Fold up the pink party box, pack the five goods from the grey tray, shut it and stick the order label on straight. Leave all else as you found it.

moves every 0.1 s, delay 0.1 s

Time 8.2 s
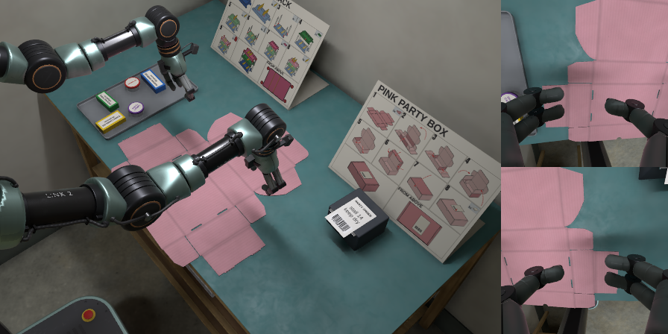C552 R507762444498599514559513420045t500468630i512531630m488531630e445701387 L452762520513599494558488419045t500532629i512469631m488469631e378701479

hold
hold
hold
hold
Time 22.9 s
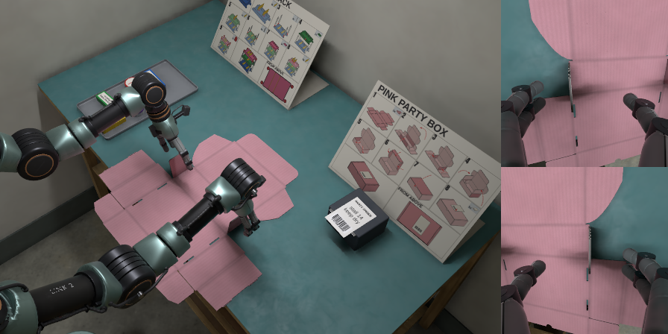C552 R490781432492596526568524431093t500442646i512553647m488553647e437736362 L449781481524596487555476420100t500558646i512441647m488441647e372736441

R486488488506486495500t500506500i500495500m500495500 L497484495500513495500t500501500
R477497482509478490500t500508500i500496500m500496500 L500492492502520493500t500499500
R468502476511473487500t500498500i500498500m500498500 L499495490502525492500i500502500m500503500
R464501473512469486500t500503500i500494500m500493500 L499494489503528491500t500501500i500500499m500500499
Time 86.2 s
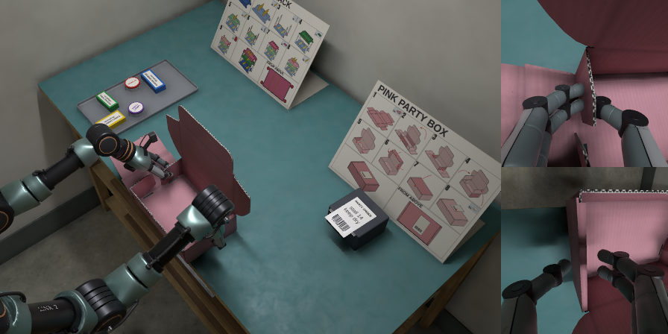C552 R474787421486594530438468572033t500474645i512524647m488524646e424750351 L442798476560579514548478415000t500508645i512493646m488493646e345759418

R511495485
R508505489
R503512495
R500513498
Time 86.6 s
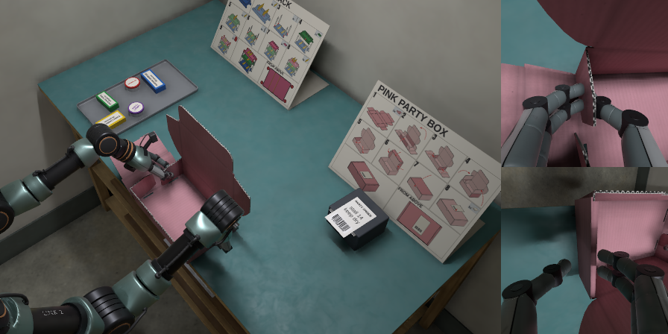C552 R477787416484594532439466571033t500474645i512524647m488524646e427751348 L442798476560579514548478415000t500508645i512493646m488493646e345759418

R500510499
R499511499
R499513499
hold
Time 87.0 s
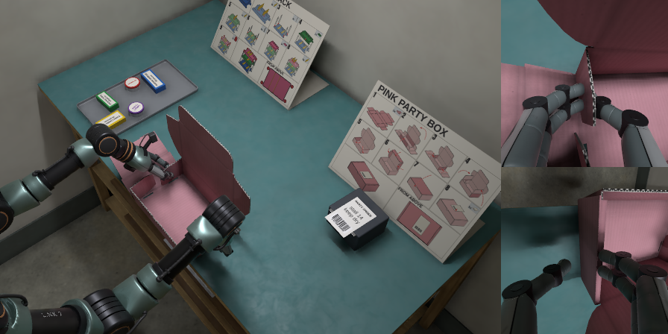C552 R477789416484593533438465571034t500474645i512526645m488525646e427751347 L442798476560579514548478415000t500508645i512493646m488493646e345759418

R500508498i500497502 Lt500483490i500511495m500512494
R499500498 Lt500497498i500502499m500502499
R499491499498502500500t500491500i500506502m500509500 L500497500t500501500i500499500m500499500
R497482502498505502500t500483500i500517501m500518500 L498489499t500502500i500497500m500498500
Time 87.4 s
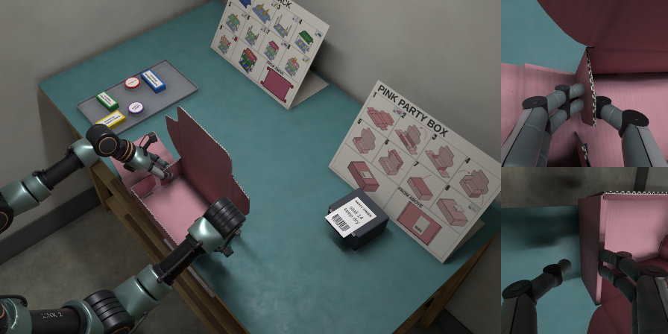C552 R477789416484593533439465571034t500474645i512526646m488525646e428751347 L441799476560579514548478415000t500509645i512492646m488493646e345759418

R495477505498510505500t500480500i500522500m500520500 L495476499t500503500i500496500m500496500
R491480508498519509500i500515499 L491463498t500506500i500494500m500493500
R488485511498526513500i500507499 L486456498501502500500t500507500i500494501m500492500
R488489512498529515500 L480457497503506502500t500513500i500486501m500486500
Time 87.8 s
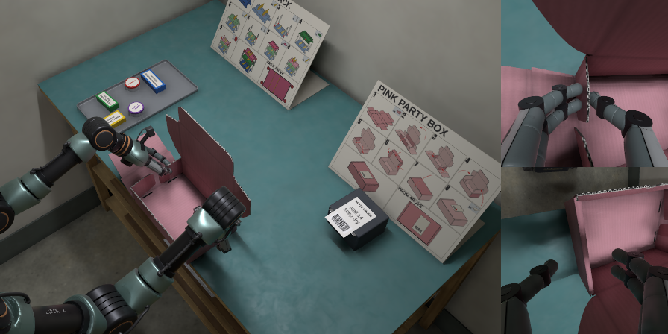C552 R476782418482593533453463580072t500455645i512545647m488544647e428750349 L440790476560579514548478415007t500513645i512488646m488489647e344759417

R489492513498528515500 L472465496506512504500t500519500i500480501m500480500
R489494513497527515500 L460474495511520507500t500524500i500474500m500476500
R489496514497527515500 L451480494515526509500t500527500i500472500m500473500
R488497514497528515500 L450485495516529510500t500526500i500473500m500474500
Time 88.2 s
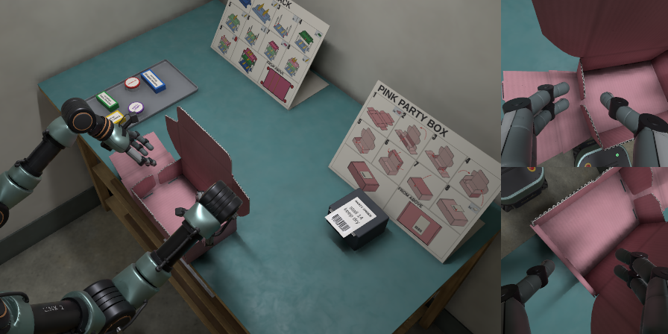C552 R471778424477589538497460592076t500453645i512547647m488546646e427749352 L429775474558581512535489407047t500533646i512469647m488469647e339760421

R488499514496527516500 L454491501515530511500
R489501515496528517500 L459499510516534513500i500491499
R490503517496528517500 L465507519516536514500
R489508518495528518500 L471512524515536514500
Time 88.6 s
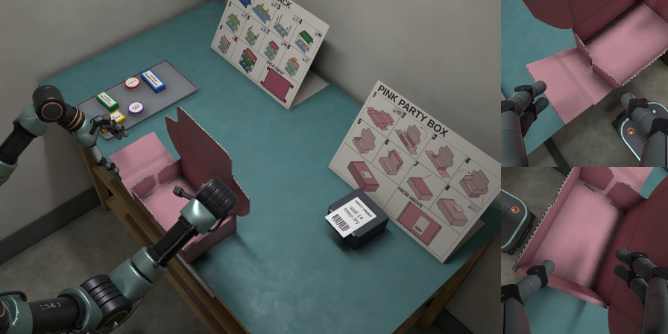C552 R467778430473586543541470586076t500453645i512547647m488546646e425748354 L409771475549587508491514401097t500558646i512443647m488444647e323760431

R489512518496526518500 L472515526515536513500
R490516515498520515500 L474518524514533511500
R491523510499512510500 L475524519513527507500t500496500i500501500
R492533508501506506500 L479534510509517499500t500492500i500504500m500503500
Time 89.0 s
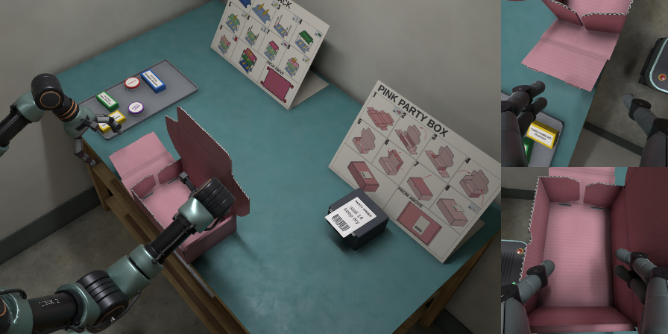C552 R462784439468581549576490565076t500453645i512547647m488546646e423748356 L396779486535594506438528427098t500558646i512443647m488443647e312754444

R493537506503502503500 L484539503505508493500t500497500i500501500m500500499
R494535504 L488536499503503491500t500494501i500505501m500504501
R496523503 L493524498501500492500t500503500i500501500m500501500
R498511501 L497512498
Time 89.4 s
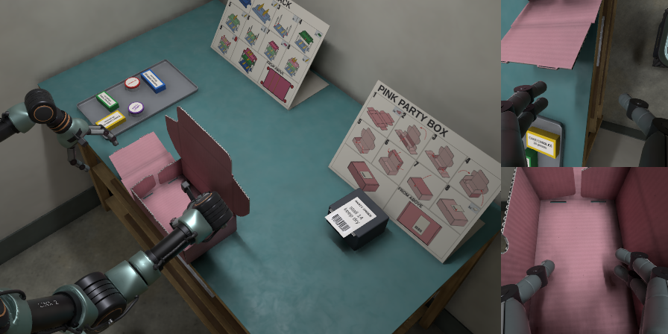C552 R459799442466578552578492562076t500453645i512547647m488546646e422749355 L390794488543590508432538437089t500552646i512446647m488445647e298753440

L499503499500500498500
Li500499500
R500499499
hold
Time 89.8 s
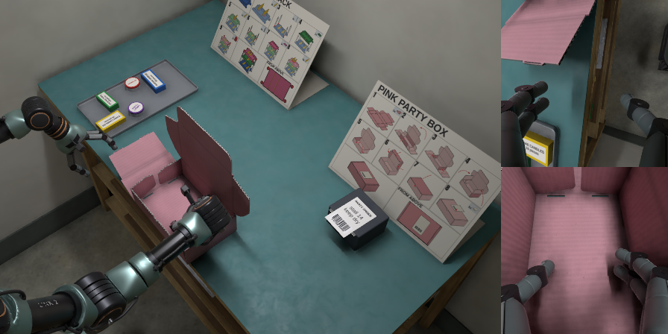C552 R459800442467578552578492562076t500453645i512547647m488546646e422749355 L390796488546589508434540437093t500556646i512445647m488446647e296752440

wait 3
R500498498 L499498498
R501498498 L499497497
hold
hold
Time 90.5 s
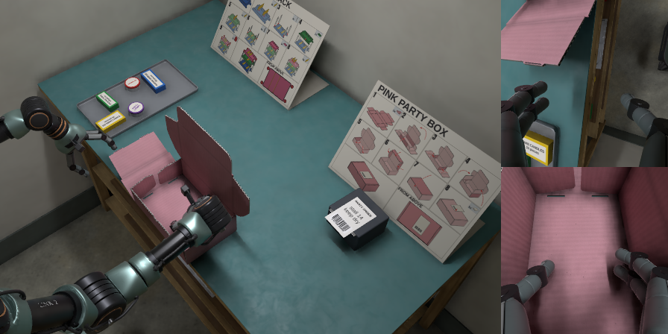C552 R459800442467578552578492562076t500453645i512547647m488546646e422749355 L389796488546588508434540437093t500556646i512445647m488446647e296752440

L500500499t500499500
R499505499 L502503499495502498500t500496500i500502500m500502500
R498511499 L503506499490504496500t500493500i500505500m500505500
R498514499499501499500 L504507500488506496500t500498500i500501500m500501500
R499513499498501498500 L505507499489507496500t500502500
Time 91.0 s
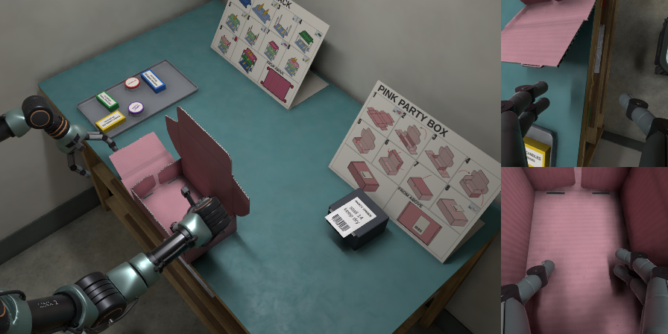C552 R459803442467578552578492562076t500453645i512547647m488546646e422749355 L390798487549587498433536436086t500551646i512448647m488448647e297751443

R499511498 L511503490495510496500t500503500i500499500
Rt500501501 L518500481501513496500t500504500i500498500m500497500
L521496478508507494500m500498500
L519492480512499490500t500504500i500496500m500496500
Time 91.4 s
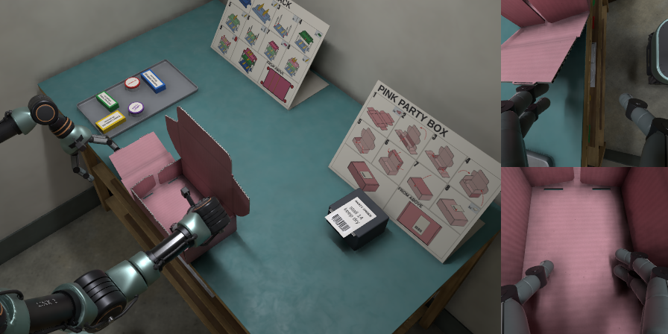C552 R459803442467580551578492562077t500452645i512547647m488546646e423748356 L396799482553584487426538445091t500555646i512447647m488446647e302754440

L516490480514493485500
Rt500502502m500501501 L516487481512492483500t500503500i500497500m500497500
Rt500503502 L520482480505499483500i500498500m500498500
Rm500501501 L525479480499508485500t500499500i500501500m500501500
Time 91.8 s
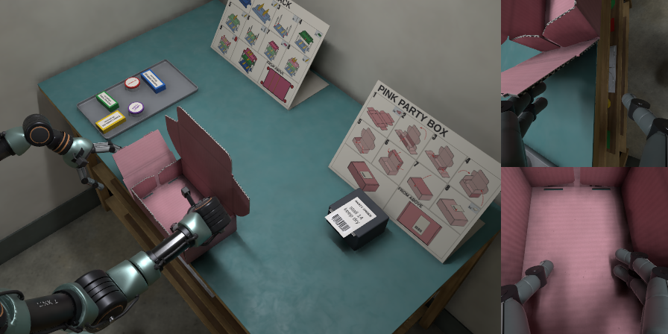C552 R459803442467579551578493562077t500452645i512547647m488546646e423748356 L402795475567574504439559447097t500558646i512444647m488443647e297757429

L528480481499516491500
L529482482503522497500t500498500
L528486485509524502500t500496500i500501500m500501500
Rt500502500m500501500 L528490487514524504500t500492500i500504500m500504500
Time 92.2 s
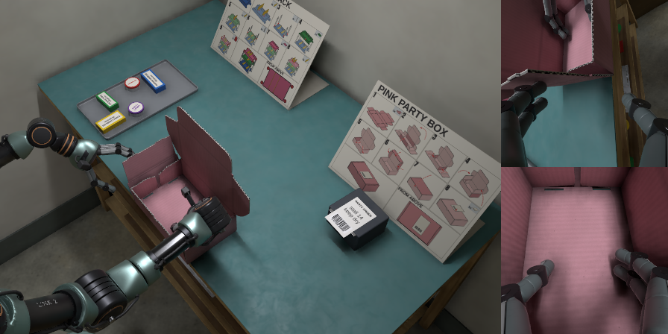C552 R459803442467580551578493562077t500452646i512547647m488546647e423748356 L413787467576564491438567460096t500557646i512445647m488444647e304759427

L525497491516523507500t500491500i500505500m500506500
Rt500503500 L523501493516522510500t500495500i500503500m500504500
L520504495514520512500t500494500i500504500m500505500
L517506496511517512500t500497500
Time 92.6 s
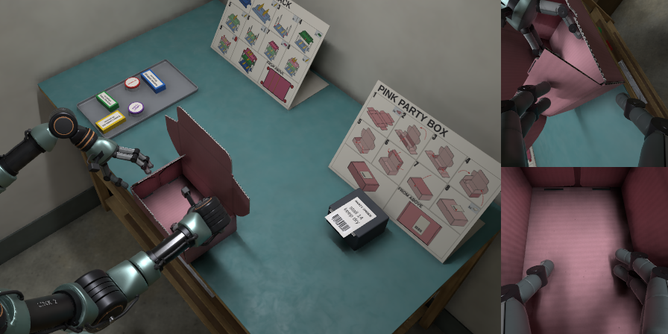C552 R459803442467580551578493562077t500452646i512547647m488546647e423748356 L423785463565574482425566497082t500549646i512450647m488449647e324761426

L512507497508513511500t500494500i500505500m500505500
L509508497505510509500t500497500i500503500
L507507498504509508500t500494500i500505500m500506500
L507507498504508508500t500497500m500504500
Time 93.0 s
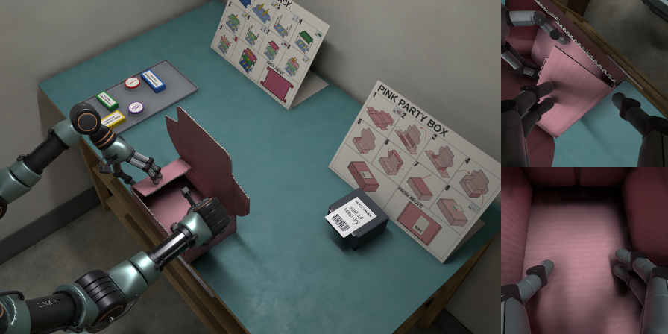C552 R459803442467579551578493562077t500452645i512547647m488546647e423748356 L428788461550584479418554521073t500544646i512454646m488453647e340759425

L506508499504508508500t500492499i500508500m500507500
Rt500504501 L505509500505508507500t500495499
L504509501506508506500
L504509501506508506500t500495500i500505500m500507500
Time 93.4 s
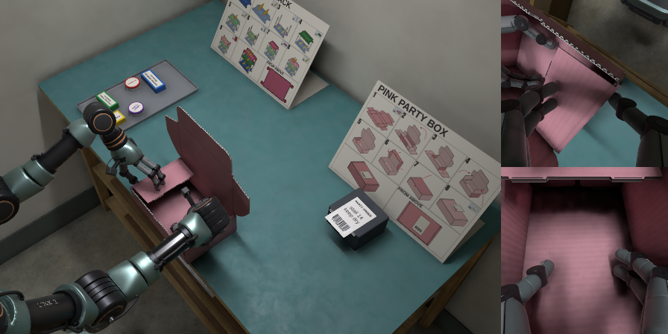C552 R459803442467579551578493562077t500452646i512547647m488546647e423748356 L430791461538590480417543535061t500538645i512461646m488458647e349757424

Rm500501500 L504510501505509507500t500495500
L503510501505509506500t500495500i500504500m500506500
L503510502504512502500t500495500i500504500m500506500
Rt500504500 L503511504502515499500t500495500i500504500
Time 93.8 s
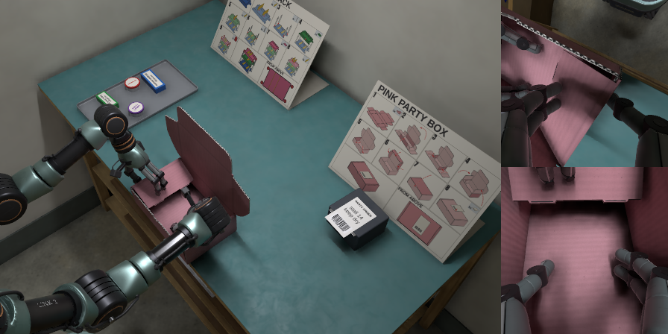C552 R459803442467579551578493562077t500452646i512547647m488546646e423748356 L431795461528594482419533549053t500534645i512465646m488463647e354755424

L502513506500518496500t500495499i500504499m500506499
L502512507499518494500t500495499i500504499
L501509504499512496500t500495500i500504500m500505500
Lt500496500i500504500
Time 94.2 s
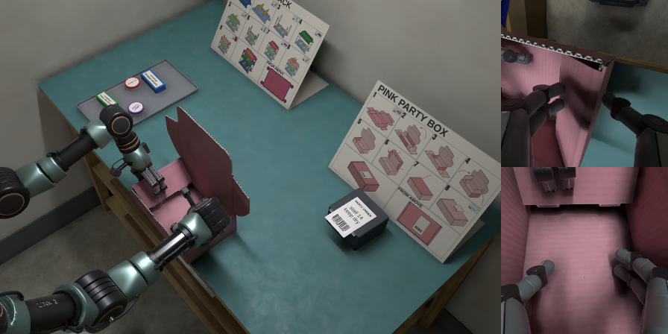C552 R459803442467579551578493562077t500452645i512547647m488547646e423748356 L432799463528593476436537567045t500530644i512469646m488467646e354753429

Lt500497500i500505500m500504500
Lt500496500m500504500
Lt500497500i500503500m500503500
Rm500500501 Lt500498500i500502500m500501500
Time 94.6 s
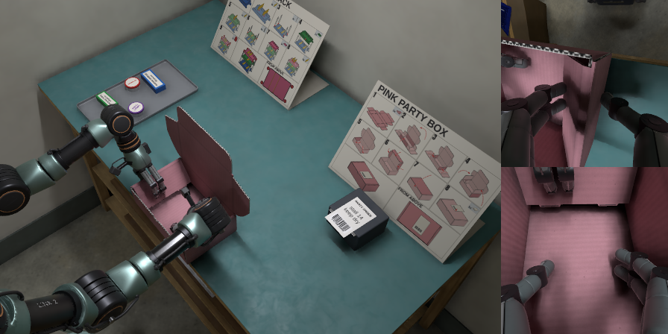C552 R459803442467579551578493562077t500452645i512547647m488547646e423748356 L432799464528593475437537568041t500528645i512471646m488470646e354753429

Rt500504501 L501501500t500499500i500501500
L501501500500500500500i500502500
L503503499505504508500t500496499i500504499m500503500
L505505498510508519500t500492498i500508499m500507499
L505505499509507523500t500491498i500508499m500508499
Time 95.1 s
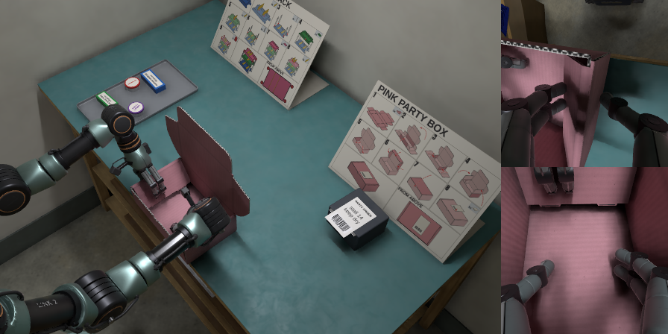C552 R459803442467580551578493562077t500453645i512547647m488547647e423748356 L432800464521595478437530572040t500527645i512471646m488470646e360751428

L503504500505504520500t500489498i500509499m500508499
L502504502502502517500t500487497i500507499m500506499
L501504502501501515500t500487496i500507498m500506499
L501504502501501510500t500487496i500508498m500507499
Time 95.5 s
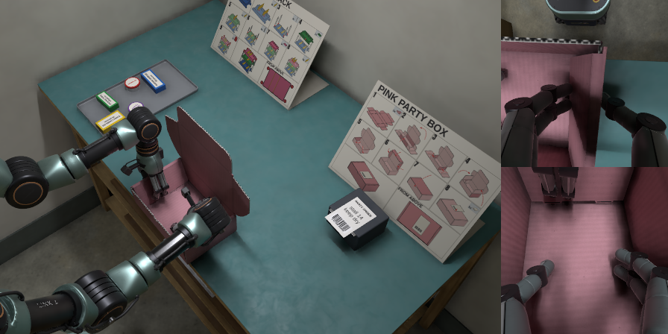C552 R459803442467579551578493562077t500452646i512547647m488546647e423748356 L432802464491598485437507577026t500522644i512479645m488478645e372741431

L501503501501500505500t500487496i500508498m500507499
L500503501t500487496m500507499
L499503502501500501500t500486495i500509498m500509498
Lt500485495i500510498m500510498
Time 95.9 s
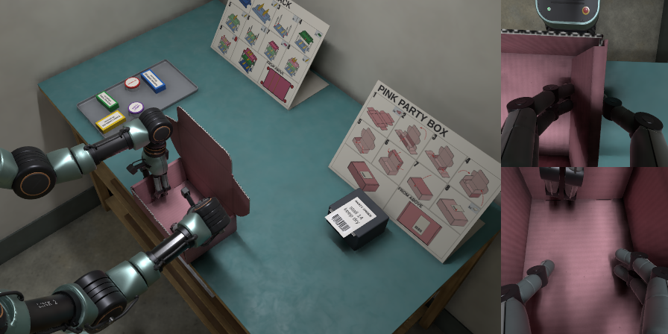C552 R459803442467579551578493562077t500453646i512547647m488547647e423748356 L432802465485598486437501578023t500519644i512480645m488479645e374739431

L499504502t500485494i500511497m500511498
Rm500500499 L499504503
L498504503499499499500t500483493i500513496m500512497
L498503504497499497500
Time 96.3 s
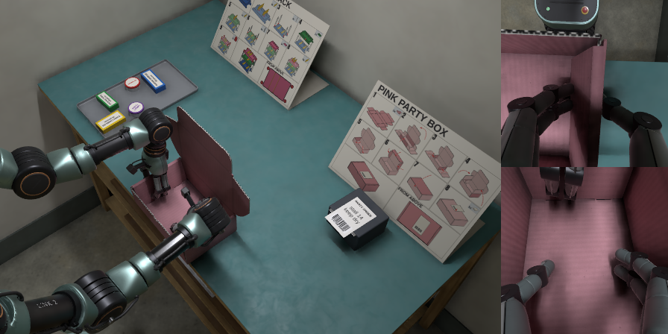C552 R459803442467579551578493562077t500453645i512547647m488547647e423748356 L431802465484598486437501578022t500519644i512480645m488479645e374739431

Rm500499500 L498503504495500495500t500482493i500514496m500513497
L498502504493500494500t500482492m500514496
L497501504491500493500i500516495
Rm500499501 L498501504491499493500t500482492i500517494m500516495
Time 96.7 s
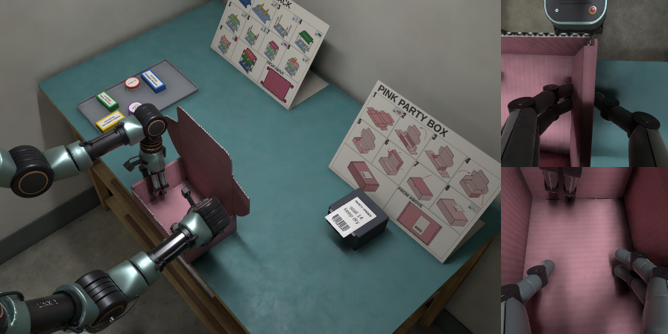C552 R459803442467579551578493562077t500453646i512547647m488547646e423748356 L431802465493597476438514577020t500516643i512479646m488479646e370741435

Rm500499501 L498500504492499494500t500481492i500520493m500519494
L499499503495500496500t500481492i500522492m500520493
hold
L501499500499500499500t500481491i500521491m500518493
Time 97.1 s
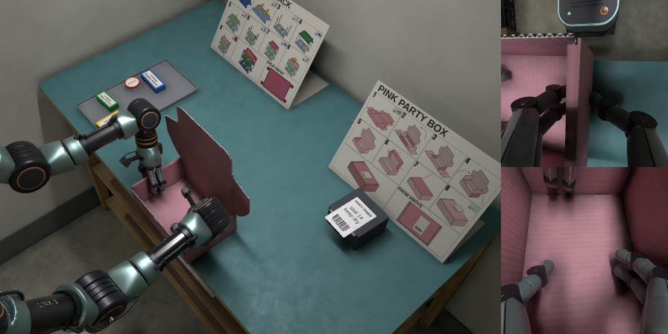C552 R459803442467579551578493562077t500452646i512547647m488546646e423748356 L430802466498595469439523575011t500512642i512484646m488484645e368742437

Lt500480490i500519492m500516494
Lt500480490m500511496
R498510498t500506500i500498500m500497501 Lt500481491i500515494
R499497495501500499500t500512500i500489500m500489500 Lt500482491i500514494m500509496
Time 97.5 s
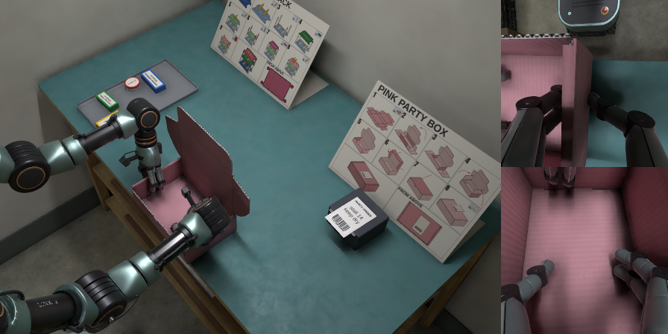C552 R459803442467580551578493562077t500452646i512546647m488546647e423748356 L430802467498595469439524575004t500510642i512489645m488490644e367742438

R500479492t500513500i500488500m500488500 L502498499t500484492i500513494m500509497
R503458489t500512500i500488500m500488500
R504444484t500506500m500493500 Lt500486493i500513494
R506447477499500497500t500507499i500494499m500494499 Lt500485493i500514494
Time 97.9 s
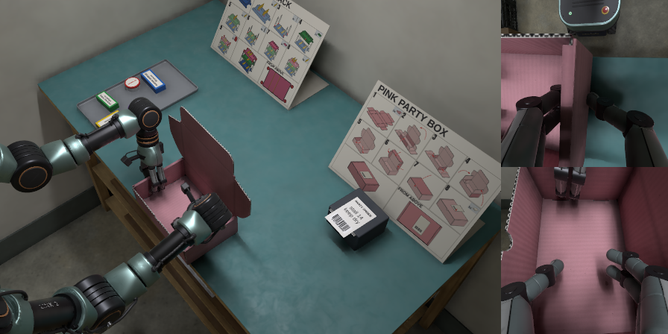C552 R460793439468579551578492561051t500466646i512534647m488535647e421750354 L431802467498595468439524575004t500509642i512488645m488489645e367742438

R510455472496501495500t500502500i500498500m500498500
R515467465493502490500t500503500i500497500m500497500
R518478458490503485500t500511498i500491499m500491499 L499500500
R520483452488503482500t500501500i500499500m500499500 L495500504501500499500
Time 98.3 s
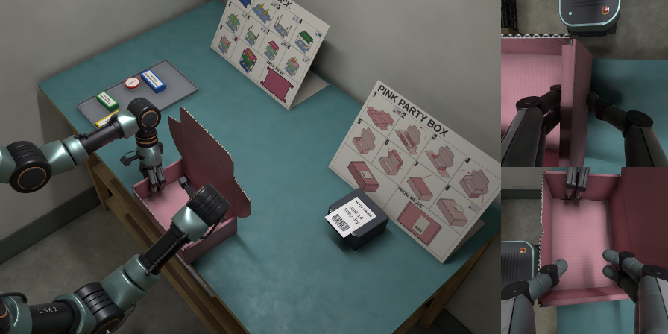C552 R467775424481587545579486560039t500472645i512529646m488529646e420752350 L431802466499595468439524575004t500509643i512488645m488488645e367742437

R520485451487503481500i500499500m500499500 L489499508502499497500t500486494
R520486452488503481500 L482500515504499496500
R520486452488504481500 L477500521506498495500
R517488460490504484500 L474501524506498495500
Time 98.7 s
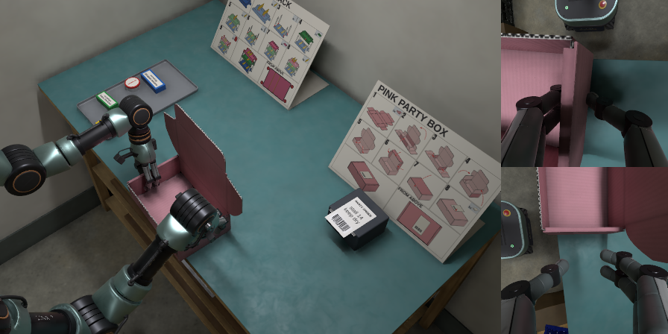C552 R476769404508595530576475559039t500471645i512528646m488528646e418756344 L425802472504596474439523575004t500509643i512488645m488488646e360747438

R513491469492503488500 L473501525506498494500
R508495482494501493500 L473502525506498494500
R503498493497500497500 L474502524506498495500
L477502520505498496500m500512494
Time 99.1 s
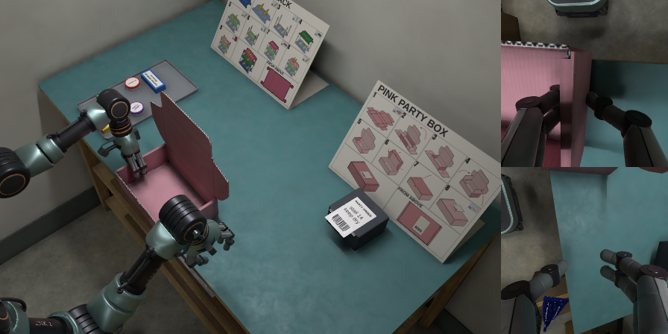C552 R480767395519596522575471560040t500471645i512528646m488528646e417757342 L416802482512598481438522575004t500509643i512488645m488487646e351751440

L482503516504499496500
L490503509
L495502503501500499500
hold
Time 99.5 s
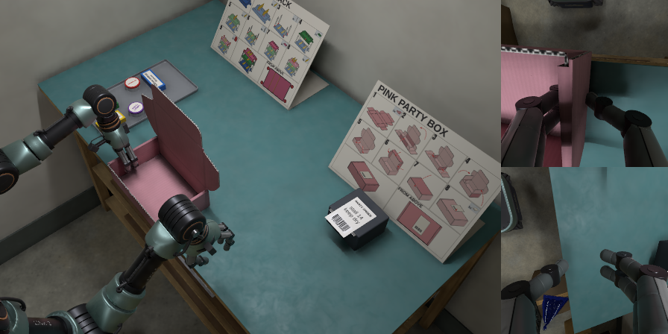C552 R480767395520596522575471560040t500471645i512528646m488528646e417757342 L410802487516598485438521576004t500508643i512488645m488487646e342753442

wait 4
R499500500
hold
hold
R499499500
hold
Lt500488494m500513494 B502501500
R499499500 B509503500
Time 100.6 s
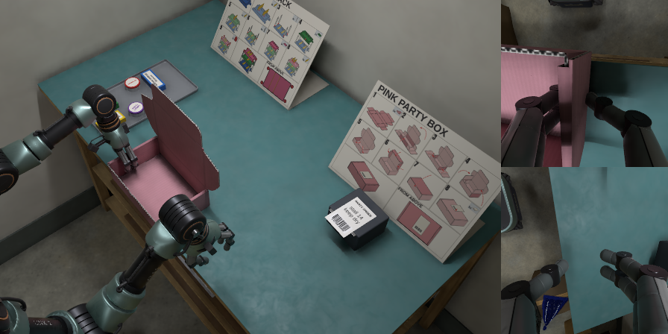C552 R480767395519596522575471560040t500471645i512528646m488528646e417757342 L410802487516598486438521575004t500508643i512488645m488487646e342753443

B522507500
B535511500
L503503504500500500500 B546515500
B554518500
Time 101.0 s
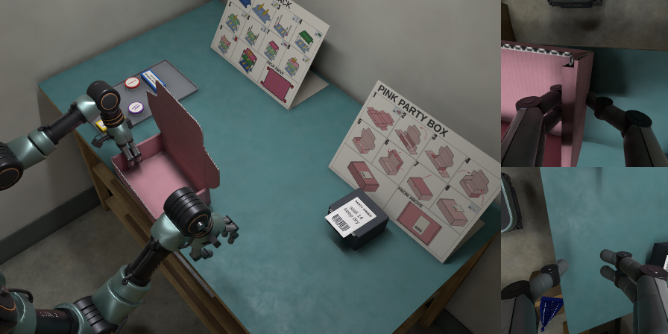C552 R485767403520595523575470560040t500471645i512528646m488528646e424756354 L415802496516598486438521576004t500509643i512488645m488487646e349753454

B558519500
B561520500
Lt500489495i500513495m500515493 B559520501
B554518501
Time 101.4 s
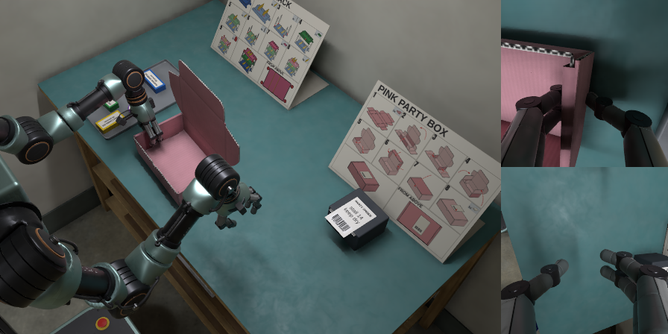C552 R499767425520596522575471560040t500471645i512528646m488528646e437756375 L429802518516598486438521576004t500508643i512488645m488487646e363753476

B547516500
B536512500
B524508500
B511503500
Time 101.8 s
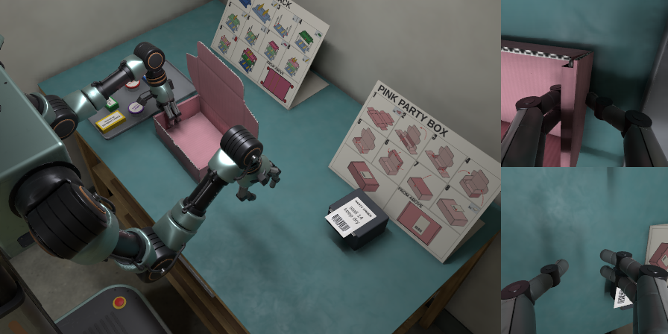C552 R509767443519596522575471560040t500471645i512528646m488528646e446757390 L439802535516598486438521575004t500508643i512488645m488487646e371753490

hold
hold
L499502497
hold
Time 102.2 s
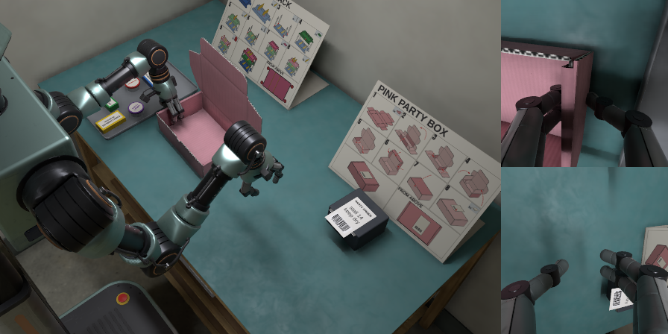C552 R509767443520596522575471560040t500471645i512528646m488528646e446757390 L440802536516598486438521576004t500509643i512488645m488487646e372753490

hold
hold
hold
L500499500
hold
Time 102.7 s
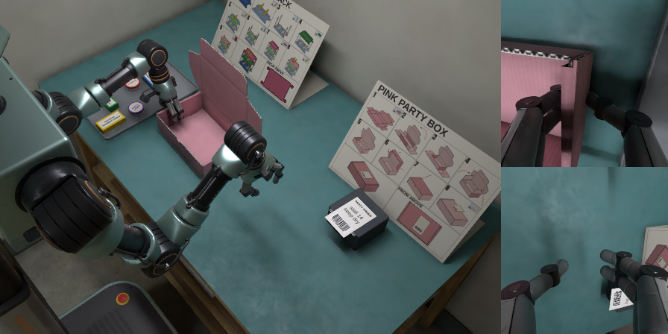C552 R509767443519596522575471560040t500471645i512528646m488528646e447757390 L440802535516598486438521575004t500509643i512488645m488487646e372753490

hold
hold
hold
Lt500490496i500511496m500513495
Lt500496498i500505498m500505498
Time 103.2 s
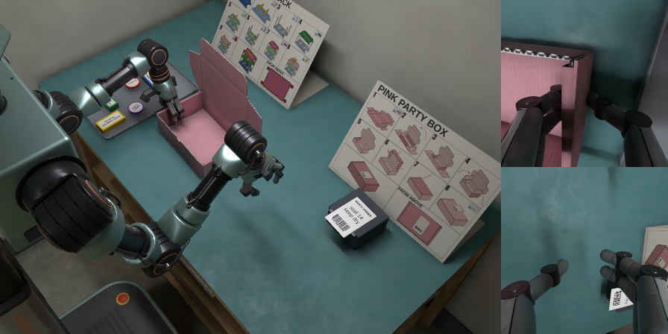C552 R510767443519596522575471560040t500471645i512528646m488528646e447757390 L440802536516598486438521575006t500510643i512487645m488486646e372753490

Lt500501500i500499500m500499500
L499500499t500502500i500498500m500498500
Lt500503500i500497500m500497500
Lt500504500i500496500m500496500
Lt500510501i500492501m500493500
Lt500510502m500495500
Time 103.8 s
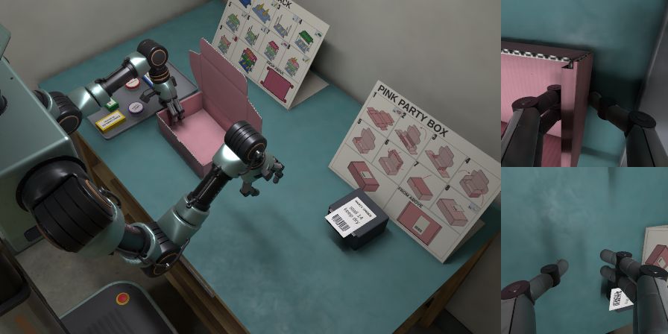C552 R510767443519596522575471560040t500471645i512528646m488528646e447757390 L440803536516598486438521575013t500513643i512484645m488483646e372753490

Lm500496500
Lt500504501
L500498499t500504501i500497501m500497501
L503493501501501499500
